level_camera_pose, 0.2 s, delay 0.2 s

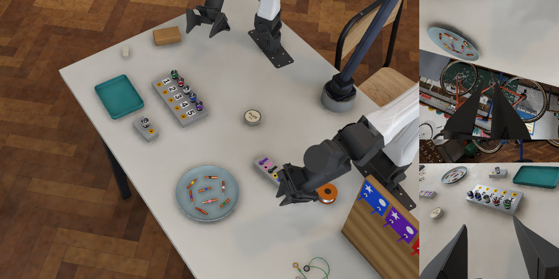R -55 1034 1153, -30 44 -85, -92 9 37, 75. L 152 1044 569, -74 66 -13, 32 17 -93, 19. Camera 1162, -2 81 58, 100 2 0
R486759538470544415408509537075 L538761392426566487532517407019

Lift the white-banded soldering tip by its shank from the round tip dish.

R488759525494555416404473489075 L526761402444581515482505402020
